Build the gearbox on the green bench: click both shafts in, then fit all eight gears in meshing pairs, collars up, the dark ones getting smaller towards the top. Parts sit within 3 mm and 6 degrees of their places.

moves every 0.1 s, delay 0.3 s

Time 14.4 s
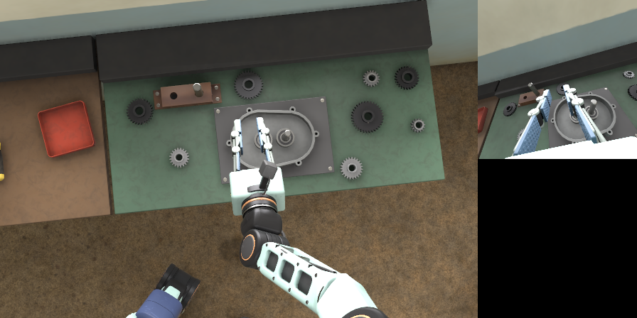C585 R508818292493558581600499509032e543699209

R467520520e482523533
R474520515e485523526
R483516509
R490510505
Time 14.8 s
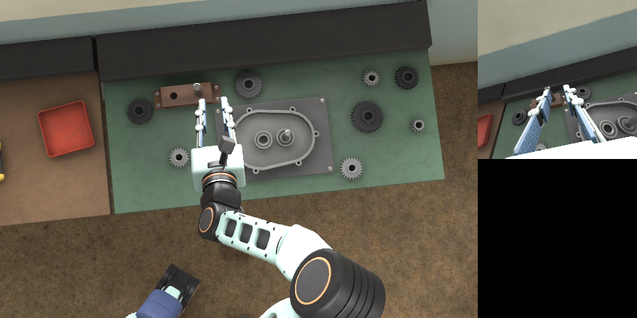C585 R490822304493558581600499509032e533705226

R496504502
hold
hold
R500504503500499500500
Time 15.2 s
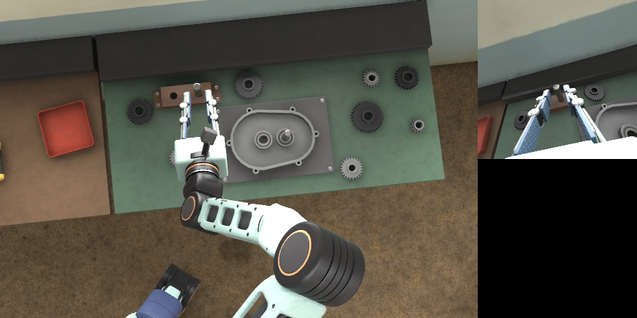C585 R482829309493557582600499509032e528713235

R500508507
R499513512
R498515515
R499514514
R500509509
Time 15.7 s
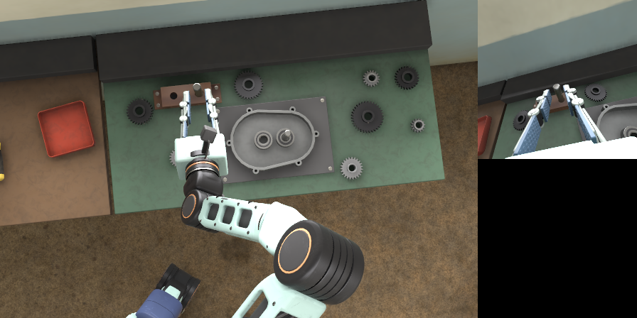C585 R482831310492557581599499510032e528715236

R500504504
R499501501
hold
R500499500500500500469
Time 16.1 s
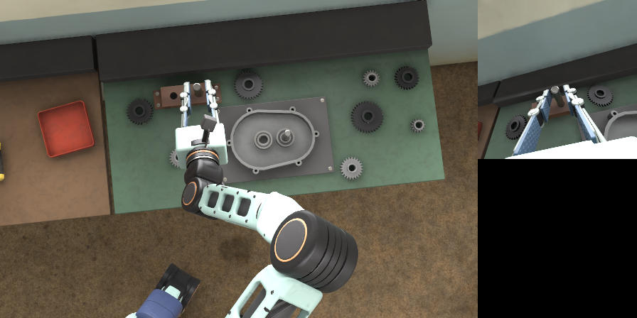C585 R482837316492557582599499510032e527721239

R500500500
hold
hold
hold
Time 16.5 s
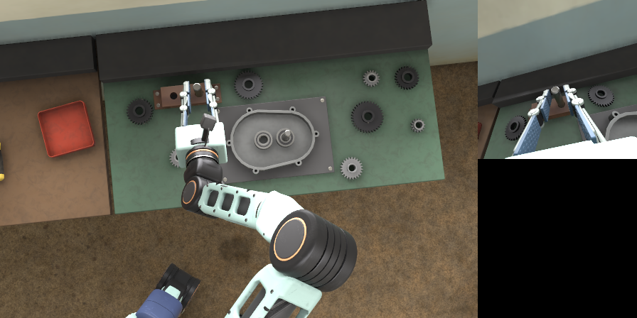C585 R481837316492557581599499510029e527722239

hold
hold
hold
R500494500
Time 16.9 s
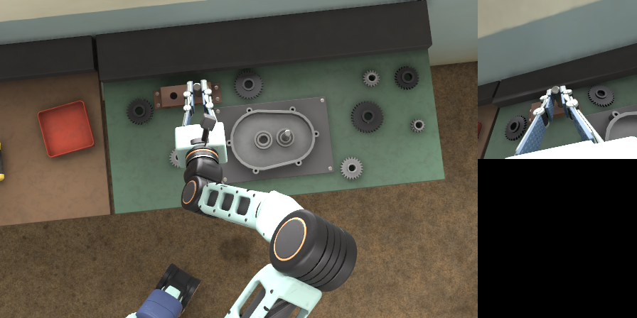C585 R481837316492557581599499510016e527722239

R500487500
R500475500e496474494
R500467500e494467491
R500462500e494464488
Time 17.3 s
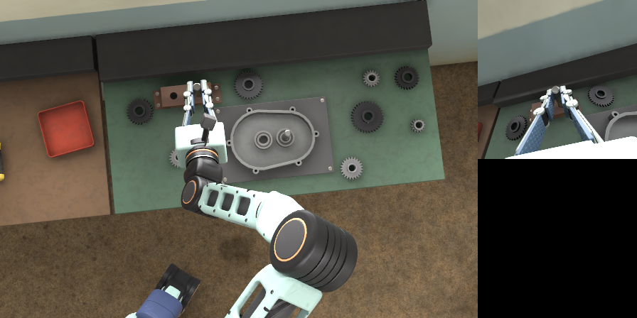C585 R481837316492558581599499510016e527721239

R503464498e496466485
R517478488
R532491478
R541501471
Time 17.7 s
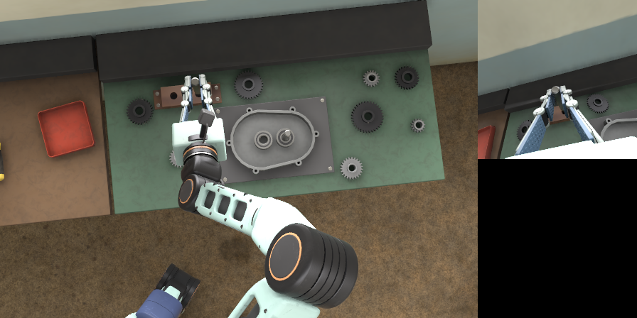C585 R481823316492558581599499510016e525708235

R543507468e533504468
R543510468e532506467
R544511468e530507465
R539511472
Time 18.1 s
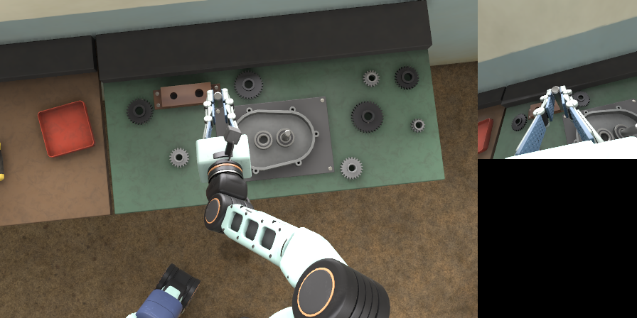C585 R495819306492558581599499510016e533702224

R532513477
R520513486500501500500
R509512494
R503507498
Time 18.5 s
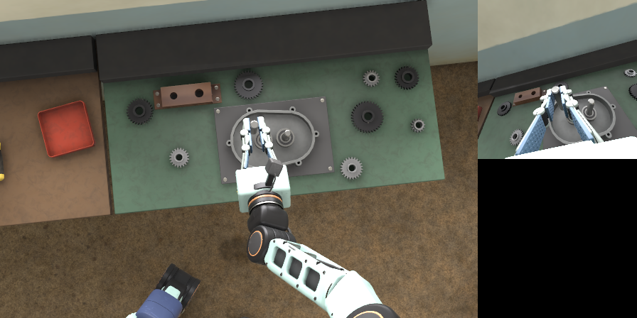C585 R512824292492558581599499510016e546705209

hold
hold
hold
R499504500
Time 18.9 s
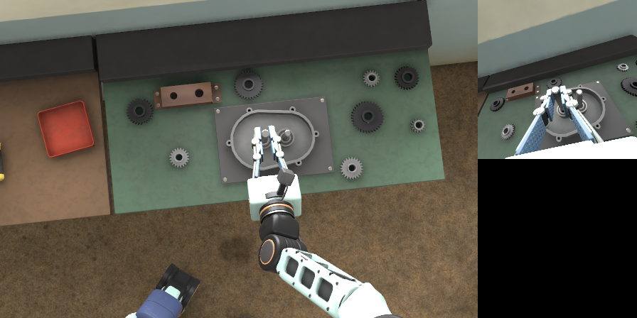C585 R516828289492558581600499510016e551710204

R499508500
R499511500
R500513500
R500515500
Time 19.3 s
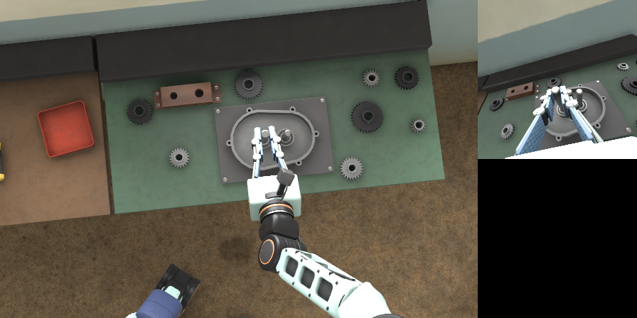C585 R516828289492558581600499510016e551710204

R500516500
R500513500e500511507
R500512500e499509507
R500513500e501509504
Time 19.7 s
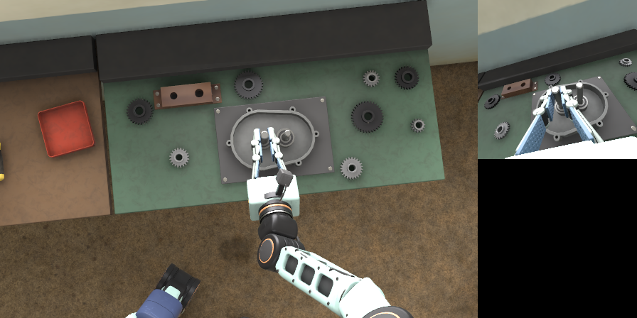C585 R516835289492558581600499510016e552716206

R500513500498500500500e500509504
Re500508503
hold
hold
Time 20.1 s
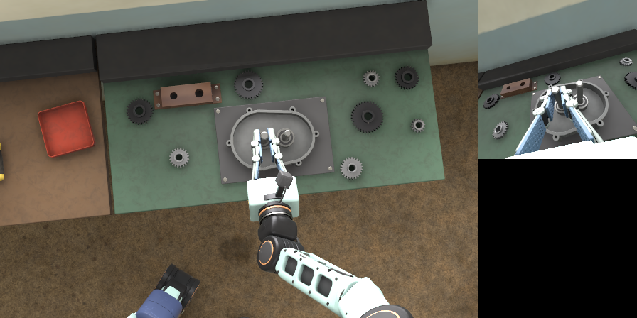C585 R516835289492556582600499510016e553718207

R500509501
R500505501
R500501500
R500497500
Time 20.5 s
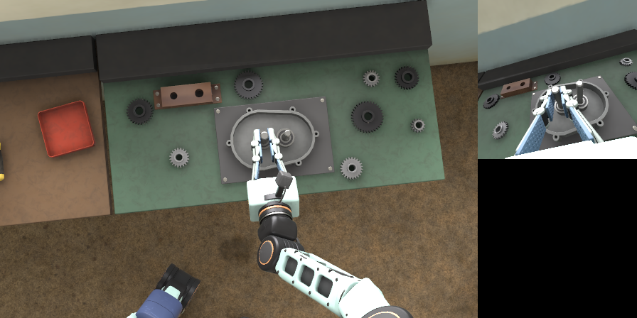C585 R516835289492556582600499510016e553719206

hold
hold
R500497500500500500512
hold
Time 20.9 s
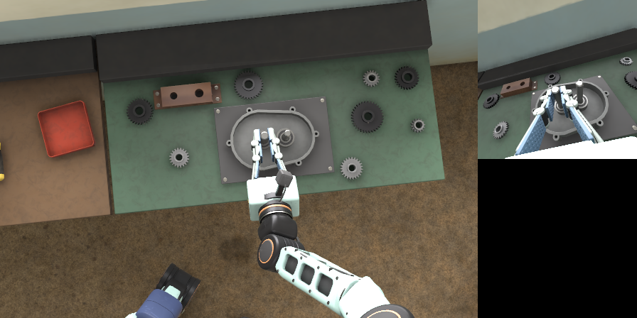C585 R516835289492558581600499510016e553718206

R500498500
hold
hold
hold
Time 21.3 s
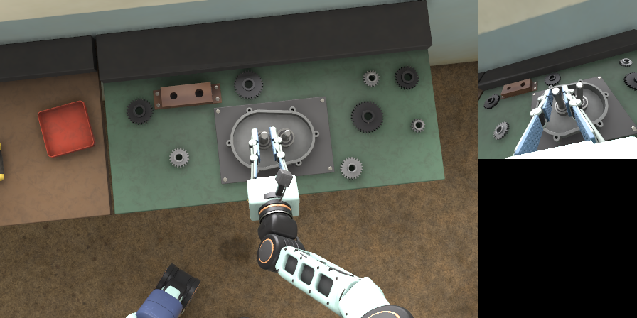C585 R516834289493557582600499510028e552717206

R500496496
R501491492
R502483485
R505478479e498474481
R514478475500503500500e499474476
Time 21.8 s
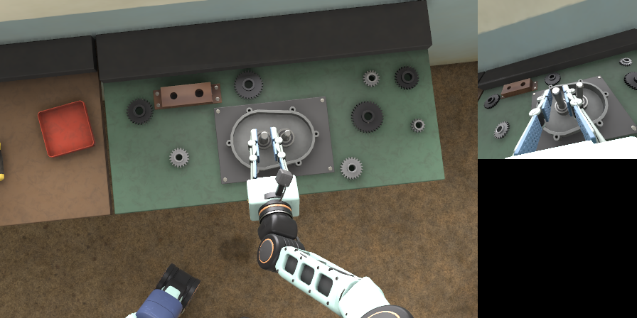C585 R516834289493558581600499510028e552716206

R526484477500507500506e501482474
R539497487501511500500
R547510498501514500500
R551515506501515500500
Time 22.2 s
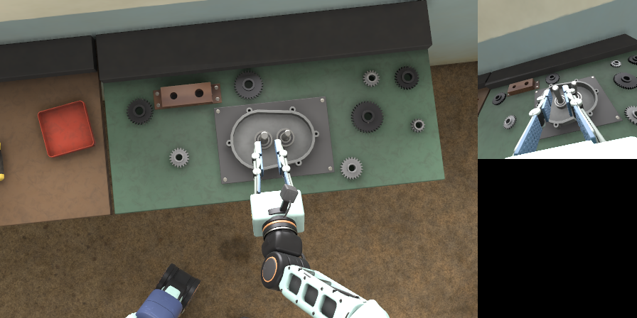C585 R519826280494558581600499508028e552706198

R550515508500514500500
R551515509500514499500e504513505
R550514510500513499500e503513507
R550514511501513500500e503514508
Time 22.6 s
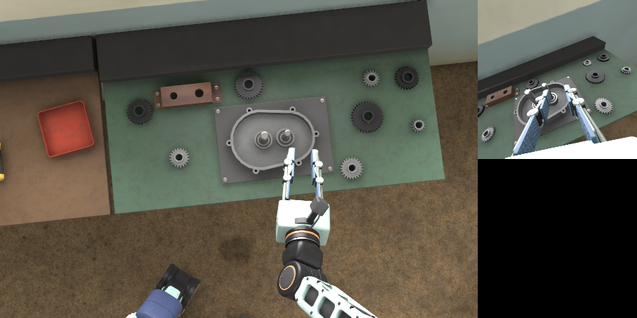C585 R537827278509557582599499489034e555708192

R549513512501513500500e502515509
R549513513500513499500
R548512514500512499500e504519505
R549512516500512500500e506523501
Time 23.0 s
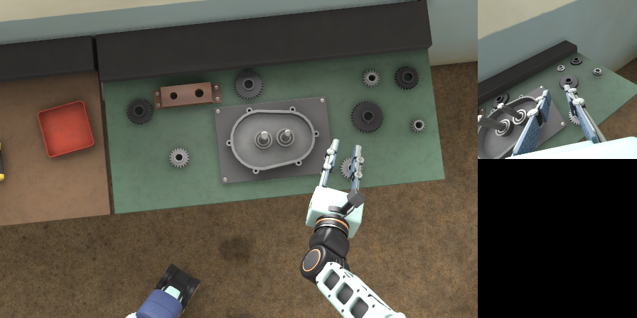C585 R560834282525556579595499470034e557714194

R547512516500512500500e503522507
R542510515500510500500e499517513
R533508513500508499500
R523505509500506499500
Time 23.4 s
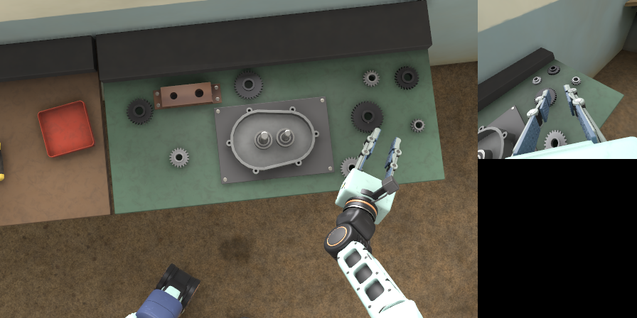C585 R581839288540556573588499453034e558723195

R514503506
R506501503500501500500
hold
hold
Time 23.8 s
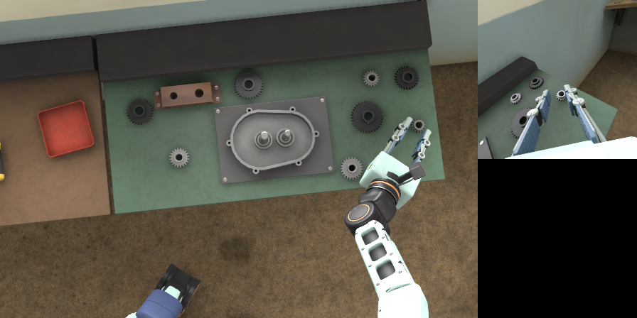C585 R596843292548555568582499443034e558729200

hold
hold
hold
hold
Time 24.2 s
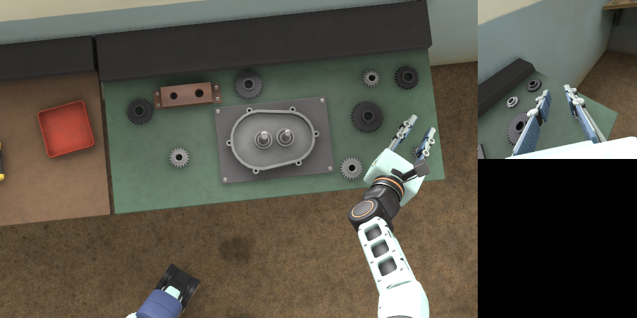C585 R598843293549555567581499442034e558730201

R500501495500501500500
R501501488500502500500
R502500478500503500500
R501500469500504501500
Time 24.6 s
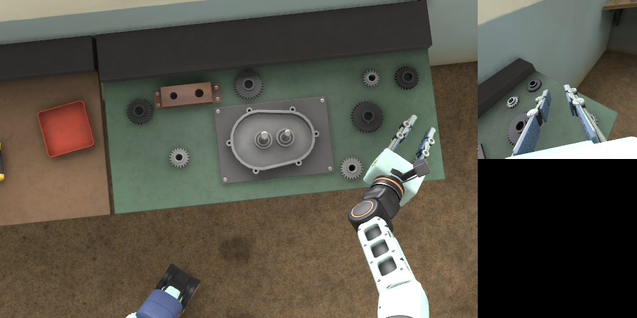C585 R598843293549555567581499442034e558730201

R502500465500505501500e504492484
R502500467500504500500
R501501475499503500500
R501501484499502500500
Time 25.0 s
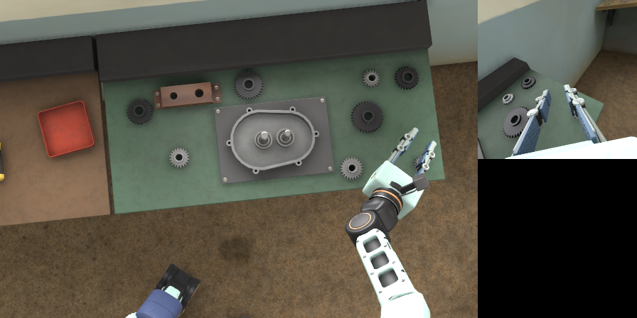C585 R598843286552555566579499439034e559728196

R501500493
hold
hold
hold
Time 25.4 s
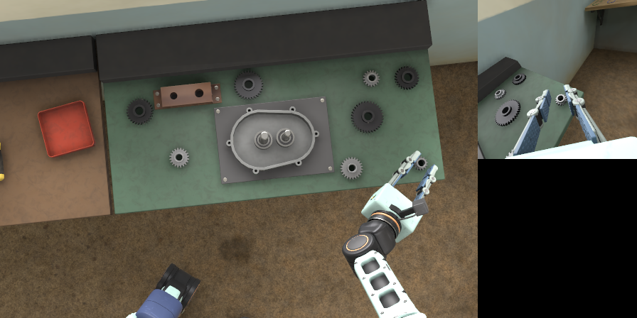C585 R599843273555556562575499434034e560726191

R501503502
R502506504
R503511505
R503514505
R502512503
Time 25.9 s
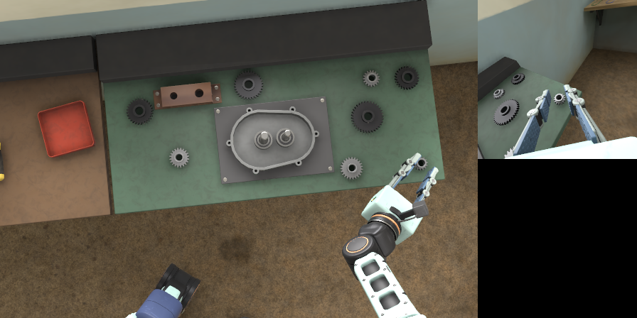C585 R599844273555556562575499434034e560726191

R501509502
hold
hold
R500500499500501500466
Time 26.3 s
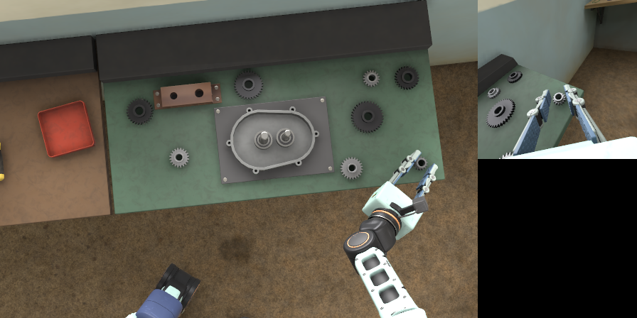C585 R600849275555556562575499434034e561731192

hold
hold
hold
hold
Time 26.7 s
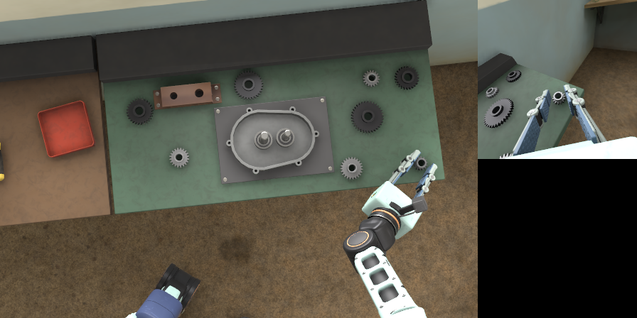C585 R600850275555556562575499434034e561732192

hold
hold
hold
R500494500
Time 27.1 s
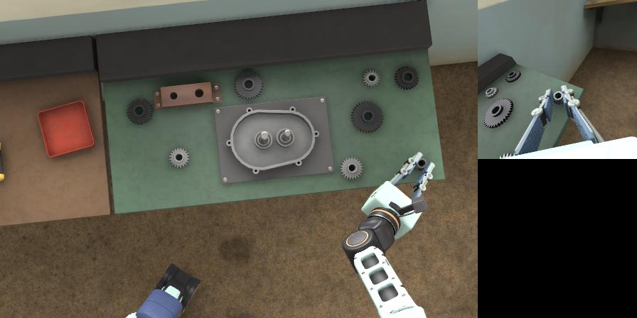C585 R600850275556556562575499434021e561732192

R498487501500499500500
R490479502500496500500
R480475504500493500500e497475494
R465476506500489500500e496476495
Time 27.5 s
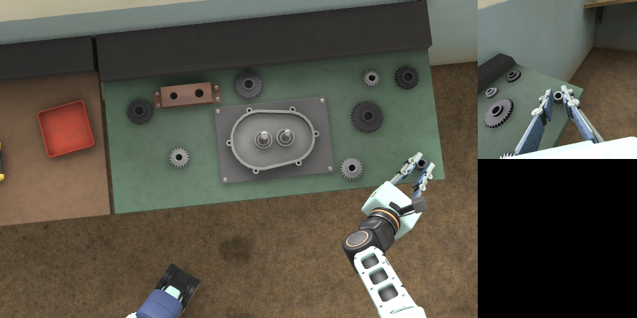C585 R600850275555556562575499434021e561732192

R453480509500485500500e497479493
R448482510501483500500e497483494
R447483509501482501500
R447483509500482501500
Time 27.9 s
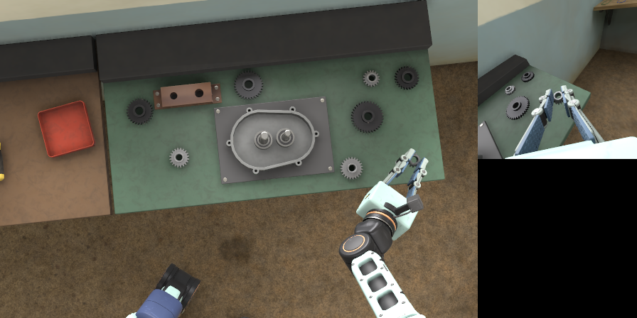C585 R592839277549556567581498442020e560722190

R447481510500482500500
R447482510500482500500e495485499
R447482510501482500500e495486500
R447483509501482500500
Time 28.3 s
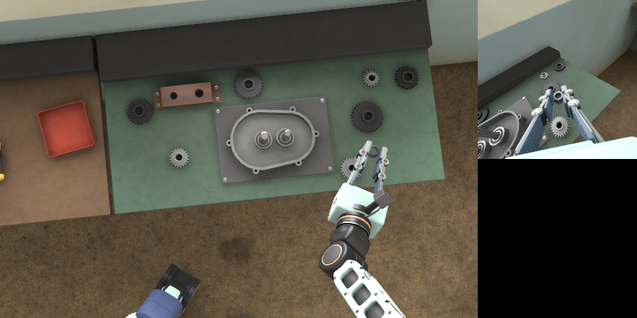C585 R572833280533556576592499461020e558715188

R448484509500483500500
R453486508500485501500
R461490507500487501500
R474497504500491500500e499501503
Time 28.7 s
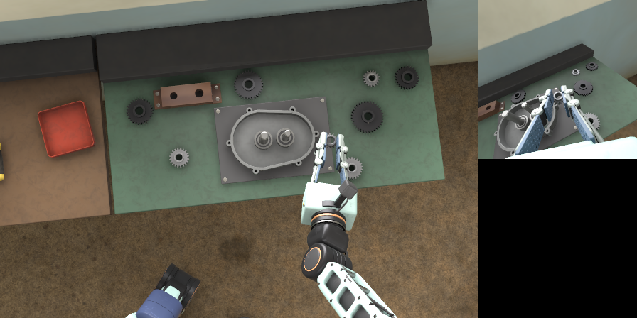C585 R546824285510556582599499489020e556709188

R486503502500495500500e500504505
R495505501e502505502
R500502500e502503499
Re500501500
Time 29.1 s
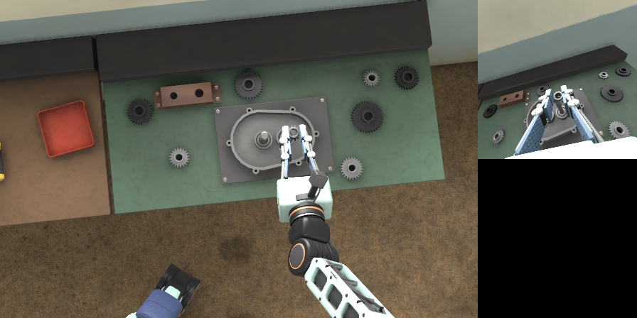C585 R530820289495556582600499507020e554706190

hold
R500501500
R500504500
R500508500
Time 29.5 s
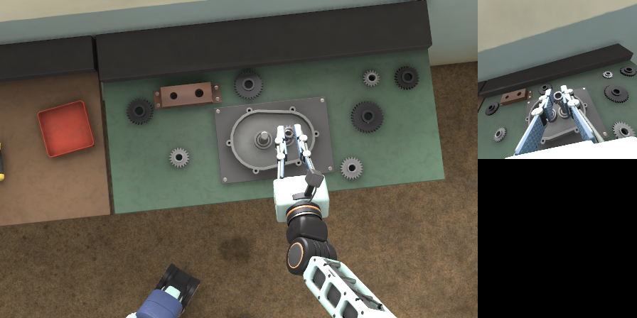C585 R528821289493556582600499509020e555707190

R500514500
R500519500
R500525500500500500500e506523508
R500528500e505525510
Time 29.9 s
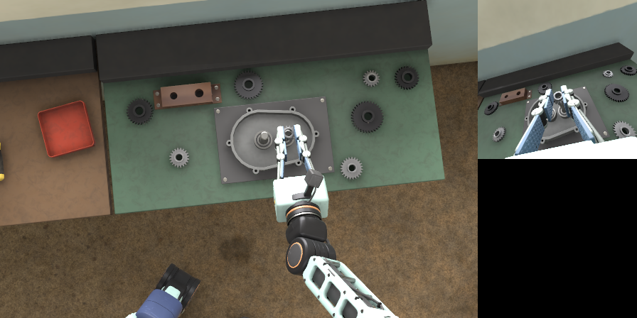C585 R528823289493557582600499509020e555709191

R500528500
R500526499
R500520500
R500513500
